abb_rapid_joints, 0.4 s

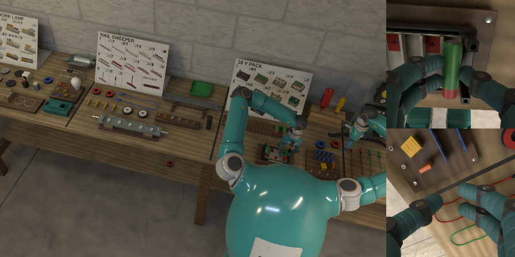R joints 100 89 -63 115 -73 96 -105, 424 -300 166, 0 0 -100, 91 -41 0, 15, tips 0 -17 145, 12 16 147, -12 16 147. L joints 126 35 -95 107 -75 69 3, 387 -31 63, 0 0 -100, 1 -100 0, 14, tips 0 16 145, 12 -14 147, -12 -14 146. Torso joints 437. Base. Camera -785 262 1485, 64 11 -76, 23 -97 6
T_ROB_R: MoveAbsJ [99.6,89.4,-62.9,115.2,-73.3,96.0,-104.7], vmax, fine, tool0;
T_ROB_R: g_MoveTo 15.2;
T_ROB_R: Set_thumb [0.0,-16.8,145.4];
T_ROB_R: Set_index [11.5,15.5,146.7];
T_ROB_R: Set_middle [-11.5,15.5,146.7];
T_ROB_L: MoveAbsJ [125.6,35.4,-95.4,106.7,-74.6,69.4,2.9], vmax, fine, tool0;
T_ROB_L: g_MoveTo 13.7;
T_ROB_L: Set_thumb [0.0,16.3,145.0];
T_ROB_L: Set_index [11.5,-14.4,146.5];
T_ROB_L: Set_middle [-11.5,-14.5,146.5];
Set_torso [437.5];
Set_base [0.0,0.0,0.0];

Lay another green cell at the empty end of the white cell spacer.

T_ROB_R: Set_thumb [0.0,-17.2,145.4];
T_ROB_R: Set_index [11.5,15.4,146.8];
T_ROB_R: Set_middle [-11.5,15.4,146.8];
T_ROB_L: MoveAbsJ [125.0,35.3,-96.0,106.7,-75.3,68.9,3.8], vmax, fine, tool0;
T_ROB_L: g_MoveTo 0.0;
T_ROB_L: Set_thumb [0.0,13.8,144.5];
T_ROB_L: Set_index [11.5,-11.9,146.0];
T_ROB_L: Set_middle [-11.5,-12.0,146.0];
Set_base [0.0,0.1,0.0];
